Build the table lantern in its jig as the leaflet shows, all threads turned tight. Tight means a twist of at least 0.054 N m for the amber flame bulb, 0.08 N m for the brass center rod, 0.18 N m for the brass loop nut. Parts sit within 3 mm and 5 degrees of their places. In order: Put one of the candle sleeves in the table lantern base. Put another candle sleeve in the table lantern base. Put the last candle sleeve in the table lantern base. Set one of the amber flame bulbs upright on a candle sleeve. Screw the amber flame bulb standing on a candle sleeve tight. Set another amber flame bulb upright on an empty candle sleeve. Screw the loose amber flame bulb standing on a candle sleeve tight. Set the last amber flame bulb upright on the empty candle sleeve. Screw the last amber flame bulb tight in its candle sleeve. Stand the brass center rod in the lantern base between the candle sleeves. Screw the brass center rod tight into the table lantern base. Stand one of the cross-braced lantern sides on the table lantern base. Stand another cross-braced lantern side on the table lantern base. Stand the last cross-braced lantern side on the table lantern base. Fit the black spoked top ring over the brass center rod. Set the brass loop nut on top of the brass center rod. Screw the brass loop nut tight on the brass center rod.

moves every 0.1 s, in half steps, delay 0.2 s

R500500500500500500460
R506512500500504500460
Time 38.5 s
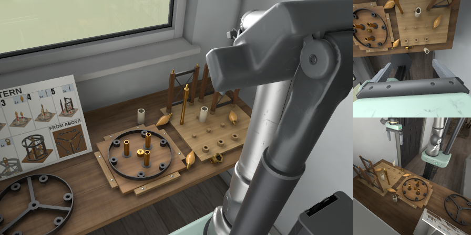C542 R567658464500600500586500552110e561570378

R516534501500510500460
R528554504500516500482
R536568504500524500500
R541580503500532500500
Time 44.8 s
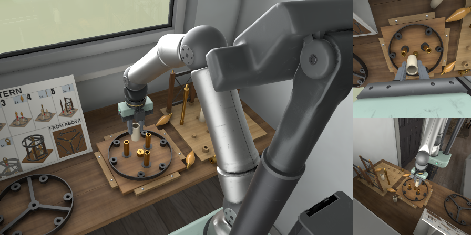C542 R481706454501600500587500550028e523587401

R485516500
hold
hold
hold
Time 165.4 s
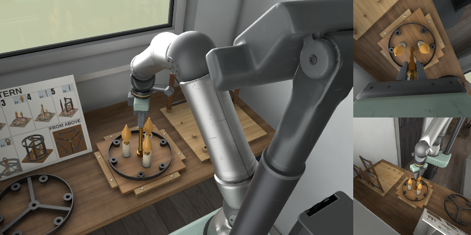C542 R489695454500600500482500402021e516584385

R500500500498604499500
R500498500498590499500
R500498500498570499500
R500498500498540499500
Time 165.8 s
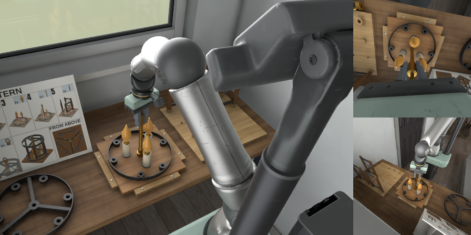C542 R489695454500600500419500441021e511586381

R500498500500514500510
hold
hold
hold
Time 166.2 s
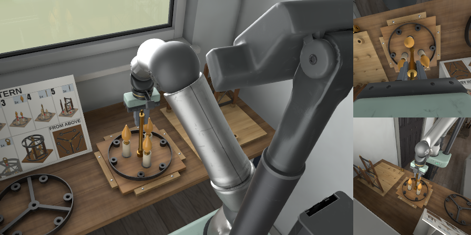C542 R489695454500600500410500457031e509586380

R500502500498494499500
R500502500498472499500
R500500500500444500500
R501498498500418500500
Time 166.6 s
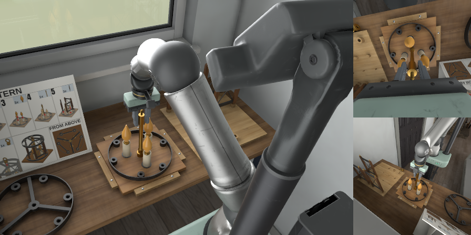C542 R489695454500600499414500449031e510586381

R501500498500402500500
R500500500500394500500
R500500500499392502500
R500500500499392502500
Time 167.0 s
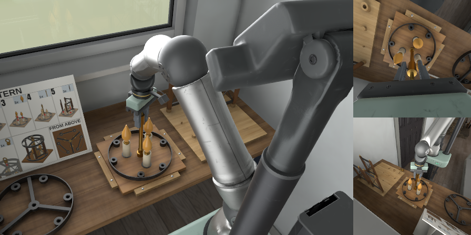C542 R489695453501600499468500405031e515584384

R500500500500392500500
R500500500500392500500
R500500500500394500500
R500500500499394502500
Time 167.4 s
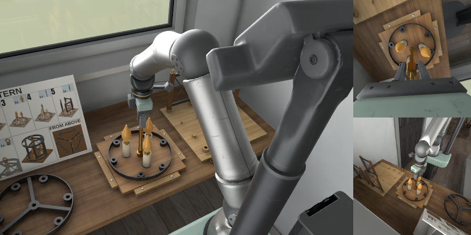C542 R489695453500600499547499412031e521582388

R500500500499392502500
R500500500500392500500
R500500500500392500500
R500500500500394500500
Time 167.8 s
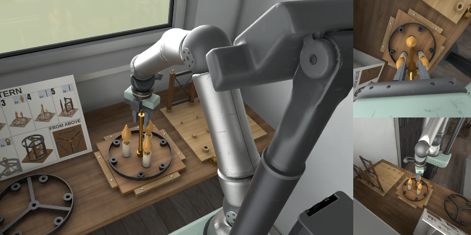C542 R489695453500600499597500474031e526581391

R502500501500394500500
R500500500500392500500
R500500500500392500500
R500500500500392500500
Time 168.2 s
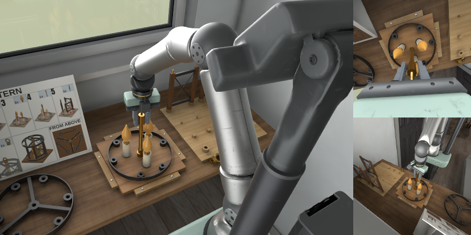C542 R489695453500600500585500553031e530581395

R500500500500392500500
R500500500500394500500
R500500500500394500500
R500500500500392500500
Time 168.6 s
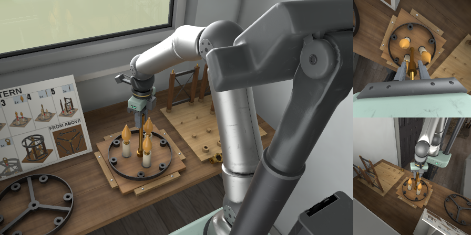C542 R489695454500600500520500598031e535581398

R500500500500392500500
R500500500499392502500
R500502500499392502500
R500502500500394500500
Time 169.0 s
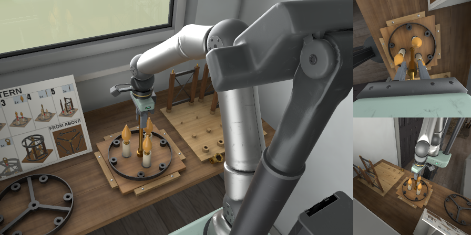C542 R489695453500600500442500581031e540582401

R500500500500394500500
R500498500500392500500
R500500500500392500500
R500502500500392500500
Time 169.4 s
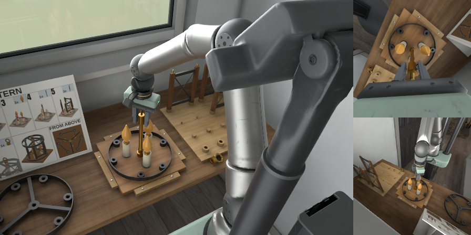C542 R489695454500600500401500514031e545583405

R500500500500396500500
R500500500500410500500
R500500500499430502500
R500500500499460502500
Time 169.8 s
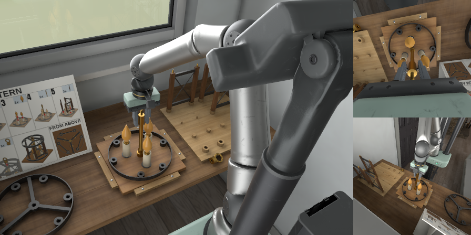C542 R489695453500600500419500441031e549585410

hold
hold
R500500500500502500470
hold
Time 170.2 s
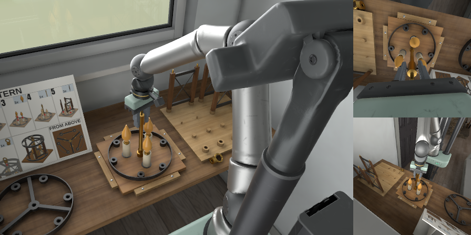C542 R489695453500600499431499428031e551586411

R500500500
hold
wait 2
R500500500500528500500
R500500500500558500500
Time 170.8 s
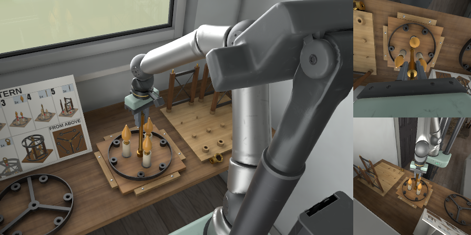C542 R489695453500600500430500428021e551586411

R500500500500582500500
R500500500500600500500
R500500500500606500500
R500500500500608500500
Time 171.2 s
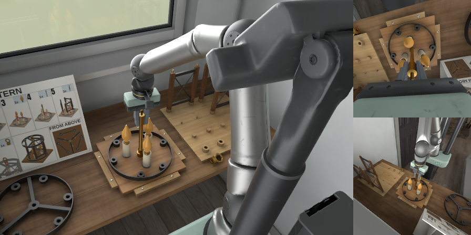C542 R489695453500600500402500479021e547584407

R500500500500608500500
R500500500498606499500
R500500500498606499500
R500500500500608500500
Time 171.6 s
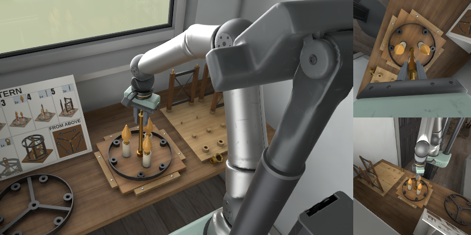C542 R489695453500600500418500557021e542582403

R500500500501608498500
R500500500500608500500
R502500501500608500500
R500500500498606499500
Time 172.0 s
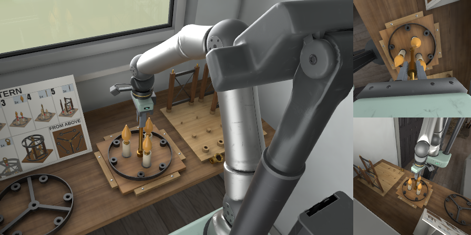C542 R489695454500600500485500599021e537581399

R500500500498606499500
R501500498498608499500
R501500498498608499500
R501500498498608499500
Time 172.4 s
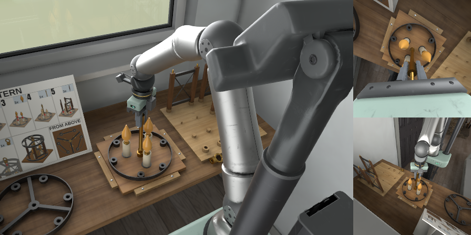C542 R489695454500600500562500579021e533581396

R501500498498608499500
R501500498498608499500
R500500500498608499500
R500500500498606499500
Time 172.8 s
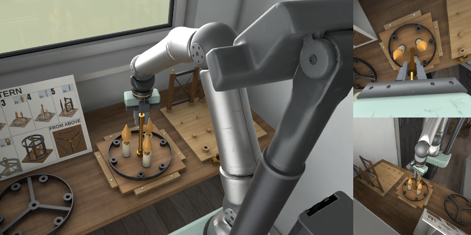C542 R489695454500600500600500508021e528581393

R501500498498606499500
R501500498500608500500
R500500500500608500500
R500500500498608499500
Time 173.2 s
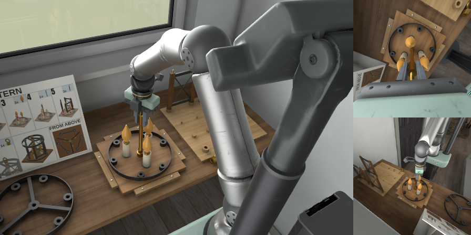C542 R489695454500600500575500434021e524582390

R500500500500608500500
R500500500500608500500
R500500500498608499500
R500500500498608499500
